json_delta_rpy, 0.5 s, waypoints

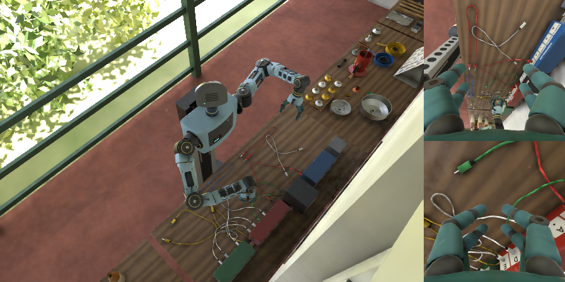R 416 -100 891, -1 1 -100, 77 64 0, 23, tips 19 -20 131, 19 20 131, -19 19 131, -19 -19 131. L 302 409 1137, 4 -26 -96, 98 17 0, 88, tips 19 52 131, 19 -52 131, -19 -52 131, -19 52 131. Base. Camera 780 -662 2594, -40 35 -85, 71 70 -5

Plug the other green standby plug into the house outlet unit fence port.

{"right": {"position": {"x": -65.1, "y": 37.1, "z": -9.1}, "rotation": {"roll": 1.2, "pitch": 1.3, "yaw": -55.1}, "grip": 0.20, "thumb": {"thumb_x": 0.2, "thumb_y": -0.1, "thumb_z": 0.0}, "index": {"index_x": 0.0, "index_y": -0.1, "index_z": 0.1}, "middle": {"middle_x": 0.0, "middle_y": -0.1, "middle_z": 0.0}, "ring": {"ring_x": 0.0, "ring_y": 0.1, "ring_z": 0.0}}, "left": {"position": {"x": -0.3, "y": -0.2, "z": 0.1}, "rotation": {"roll": 0.1, "pitch": 0.0, "yaw": 0.0}, "thumb": {"thumb_x": 0.0, "thumb_y": -0.4, "thumb_z": 0.7}, "middle": {"middle_x": 0.0, "middle_y": 0.1, "middle_z": 0.0}, "ring": {"ring_x": 0.0, "ring_y": -0.2, "ring_z": 0.0}}, "base": {"forward": 0.0, "left": -0.1, "turn_left": 0.0}}
